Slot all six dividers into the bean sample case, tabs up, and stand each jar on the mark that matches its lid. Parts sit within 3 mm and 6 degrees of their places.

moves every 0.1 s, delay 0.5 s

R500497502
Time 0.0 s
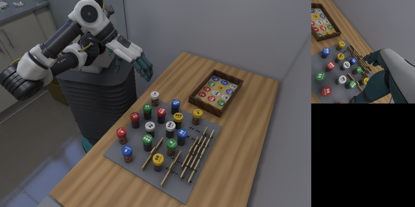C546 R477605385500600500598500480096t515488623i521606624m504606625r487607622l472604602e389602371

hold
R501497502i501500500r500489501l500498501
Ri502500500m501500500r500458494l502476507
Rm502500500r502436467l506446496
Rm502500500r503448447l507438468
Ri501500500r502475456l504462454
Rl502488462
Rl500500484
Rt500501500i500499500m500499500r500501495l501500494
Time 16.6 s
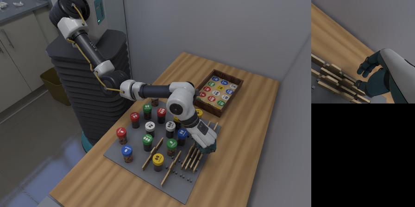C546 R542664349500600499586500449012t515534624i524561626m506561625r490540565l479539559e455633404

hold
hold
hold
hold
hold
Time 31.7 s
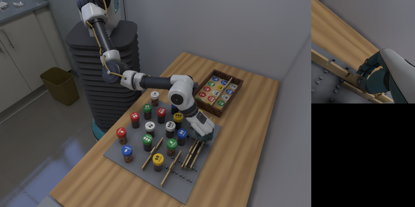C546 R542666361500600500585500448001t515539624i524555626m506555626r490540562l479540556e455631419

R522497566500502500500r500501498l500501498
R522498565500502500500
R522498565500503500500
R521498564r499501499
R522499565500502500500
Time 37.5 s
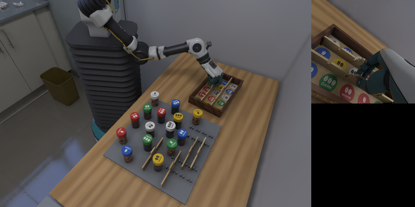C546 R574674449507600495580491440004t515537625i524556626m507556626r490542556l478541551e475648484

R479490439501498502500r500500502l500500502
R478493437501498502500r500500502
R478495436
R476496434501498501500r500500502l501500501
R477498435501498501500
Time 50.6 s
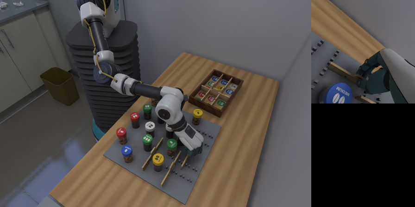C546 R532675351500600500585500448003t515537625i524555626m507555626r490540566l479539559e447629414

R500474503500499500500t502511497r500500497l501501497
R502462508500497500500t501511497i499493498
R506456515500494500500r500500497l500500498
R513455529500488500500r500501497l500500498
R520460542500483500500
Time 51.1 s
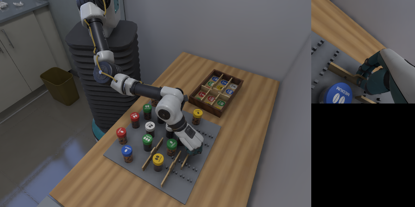C546 R532675351500600500585500448001t515539624i524554625m507555625r490540563l479539557e448629414

R527469555500477500500
R530479561500475500500r500501498l500501499
R532489565501473500500
R532495565501472500500
R532498565500472500500t502512496r499501499l500501499
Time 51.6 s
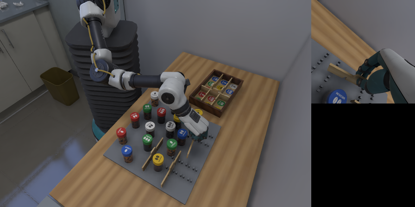C546 R535658359500600500590500457001t515539624i524554626m507555625r490540559l479540553e446624411

R533498566500472500500
R532498565500473500500
R532498564500473500500
R532498565500473500500
R532498565500473500500
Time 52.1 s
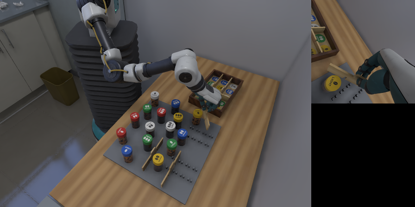C546 R550651388500600500600500499000t515539624i524554626m507555625r490541557l479541552e457628418

R529499561500474500500
R527500557500476500500
R523503549500480500500
R521505544500482500500
R517509535500485500500
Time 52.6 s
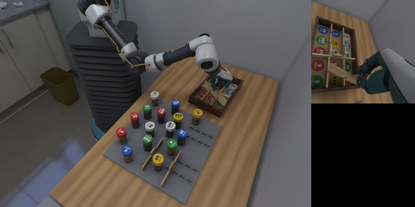C546 R567651419500600500590500543000t515539624i524554626m507555625r490542556l478542551e477631436

R514511529500488499500
R508514519500492499500
R504513512500495500500
R501508505
R500502503
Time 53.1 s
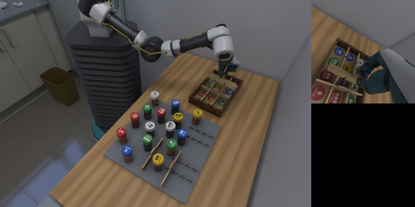C546 R580653443500600500568501573000t515539624i524554626m507555625r490542556l478542551e493623453

hold
hold
R498504501503503498500
R497511501506505497500
R497516501
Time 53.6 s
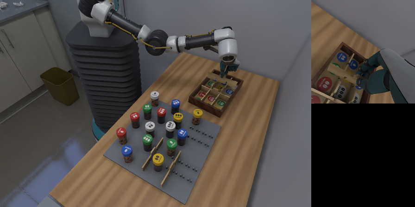C546 R583659450499600500560500580000t515539624i524554626m507555625r490542556l478542551e498617458

R498515501
R499515502
R499516501500500499500
R499516501m499495498r500501499
R498515500
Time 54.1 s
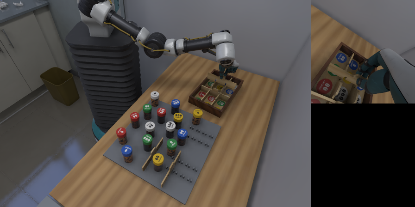C546 R583662450502600505563495577000t515539624i524554626m507555625r490542556l478542551e496620457

R499513501
R499510501
R499504502
hold
hold
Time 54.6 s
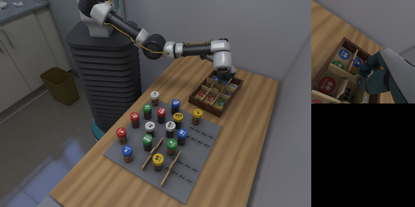C546 R583671450503600505564494577001t515539624i524554626m507555625r490542556l478542551e495622457

hold
Rt502509497i498495498m500496498
R499498501t501503499i499498499m500499499
Rt500499500i500501500m500501500
R499496501t500497500i501503500m500503500
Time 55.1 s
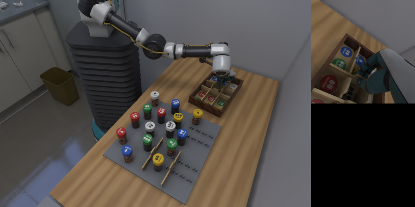C546 R583675450503600505564494577001t515539624i524554626m506555625r490543556l478542551e495622457

R498486500t500495500i500505500m500505500
R497476498500502500500t500494500i500507500m500505500r500498504l500500503
R495468488500508500500t500497500i500505500r500499504l500499503
R491469476499514501500i500502500m500501500r500498507l501498506
R486475459499520501500l500499504
R482483448499524501500r500500504l500500503
R480491439499526501500r500500502l500500502
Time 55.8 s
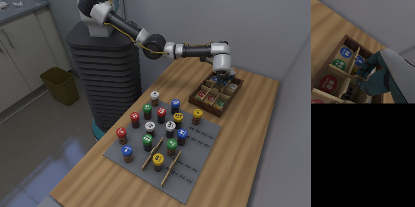C546 R583672450503600505564494577009t515535624i524558626m507559625r490543556l478542551e495622457

R480495436499527501500r500500502
R480497434499527501500r500500502
R480498436499527501500r500500502l501500501
R480498439499525501500
R482498444499524501500
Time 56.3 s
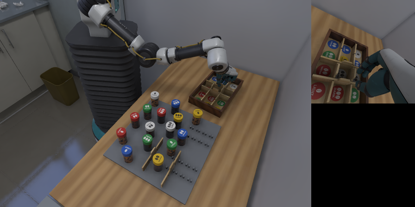C546 R578661433503600503583496555013t515533624i524561626m507561625r490541564l478540557e488628449

R484498451499521501500l500499501
R486498457499518501500
R488497464499515501500
R490497469499513501500
R492498476499511500500
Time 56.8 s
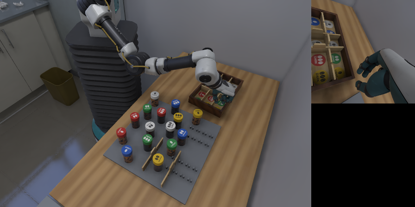C546 R568661402502600501599498514013t515533624i524561626m507561625r490540566l479540559e477630435

R493498481499508500500
R495498490500505500500
hold
hold
hold
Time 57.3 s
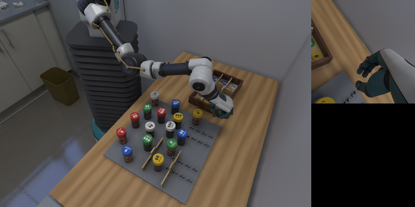C546 R562660382500600500599500487013t515533624i524561626m507561625r490540566l478539560e473627428

hold
B500500499
B502500491
B505499475
B509498457
B512497443
B514497435
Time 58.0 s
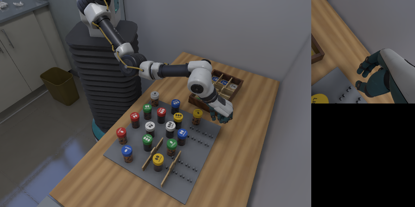C546 R561660378500600500598500480013t515533624i524561626m507561625r490540566l478539560e473626427

B515497431
B514497435
B512497443
R499498502 B508498458
B505499475
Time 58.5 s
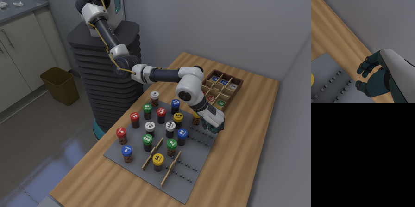C546 R547660363500600500595500470013t515533624i524561626m507561625r490540566l478539560e465626421

hold
hold
hold
hold
hold
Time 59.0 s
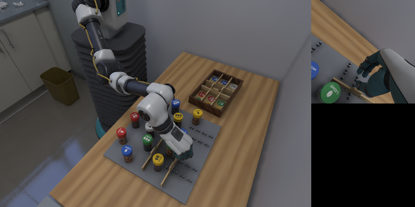C546 R516661338500600500587500450013t515533624i524561626m507561625r490540566l478539560e448626413

R497509498
R494519496
R494527497
R497527499500501500500
R499524501
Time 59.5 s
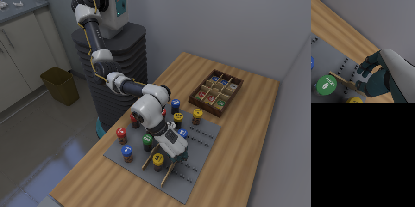C546 R514661337500600500586500449013t515533624i524561626m507561625r490540566l478539560e447626413

R500517502
R500508502
hold
hold
hold
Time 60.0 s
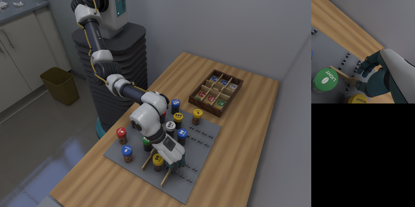C546 R512670335500600500586500449013t515533624i524561626m507561625r490540566l478539560e447627413

hold
R499498501t500505500i500494500m500495500
hold
Rt500505500i499494500m500495500
R499498502t500505500i499493500m500494500
Rt500505500m500494500
Rt500504499i500497499m500499499
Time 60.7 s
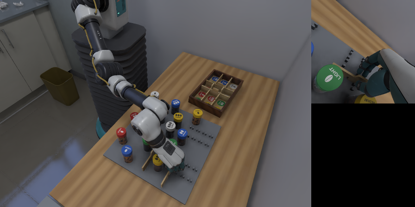C546 R512675335500600500586500448013t515533624i524561626m507561625r490540566l478539560e448628414

Rt501509497i499497498m499498498r500500498l500501498
R499497502t502514494i499496497m499497496r500500497l501500497
R499488502m499496498l501501497
R499476501r500500497l501501497
R500463501t501511496i498494497r500500497
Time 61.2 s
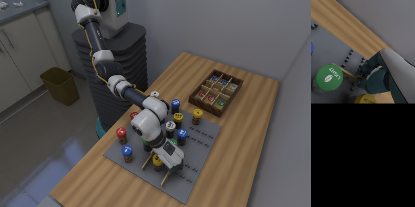C546 R512675335500600500586500448002t515537625i524554627m507554626r490540566l478539560e448628414

R500455503500499500500t501510497l500500498
R503449508500497500500m500494497r500500497l500500498
R507450515500494500500
R517466532500486500500r500501497l500501498
R526484549500479500500
